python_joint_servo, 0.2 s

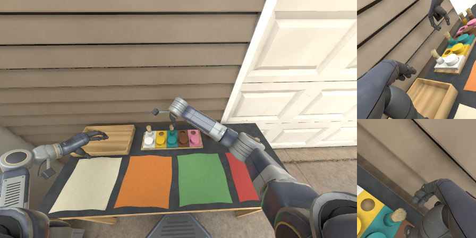R joints 8 61 -66 72 26 -76 50, 606 10 142, 1 0 -100, 100 9 1, 44, tips 15 17 125, 23 76 126, 7 76 125, -10 40 66, -21 40 60. L joints 96 43 -66 88 96 -77 -66, 442 387 152, 32 -27 -91, -69 58 -42, 96, tips 15 12 123, 21 -106 124, 4 -106 125, -13 -107 122, -28 -104 102. Torso joints 610. Base. Camera 114 -1 673, 70 -3 -72, -4 -100 0
right.servo_j([0.139, 1.068, -1.145, 1.262, 0.460, -1.334, 0.872])
right.gripper.move(0.044)
right.move_thumb(0.015, 0.017, 0.125)
right.move_index(0.023, 0.076, 0.126)
right.move_middle(0.007, 0.076, 0.125)
right.move_ring(-0.010, 0.040, 0.066)
right.move_little(-0.021, 0.040, 0.060)
left.servo_j([1.683, 0.743, -1.148, 1.532, 1.669, -1.338, -1.147])
left.gripper.move(0.096)
left.move_thumb(0.015, 0.012, 0.123)
left.move_index(0.021, -0.106, 0.124)
left.move_middle(0.004, -0.106, 0.125)
left.move_ring(-0.013, -0.107, 0.122)
left.move_little(-0.028, -0.104, 0.102)
torso.move(0.610)
base.move(0.000, 0.000, 0.000)

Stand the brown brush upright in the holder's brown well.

right.servo_j([0.185, 1.050, -1.134, 1.316, 0.406, -1.420, 0.959])
right.move_ring(-0.010, 0.041, 0.065)
right.move_little(-0.022, 0.039, 0.059)
